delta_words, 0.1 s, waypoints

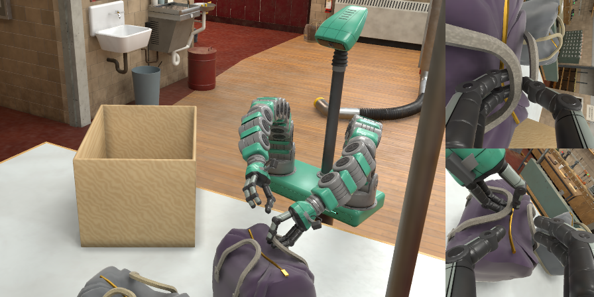R 140 809 1390, 7 42 -90, -72 -61 -34, 36, tips 0 -27 146, 12 26 147, -12 26 147. L 166 862 1289, -78 48 -40, -49 -87 -9, 2, tips 0 7 143, 12 -14 147, -12 -10 146. Camera 1152, 1 41 91, 100 -3 0

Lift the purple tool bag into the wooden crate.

R away 1 tipaway 0 open 1t500500500i500500501m500500501 L right 7 up 9 away 38 tipnear 1 close 2t500474482i500526487m500522488
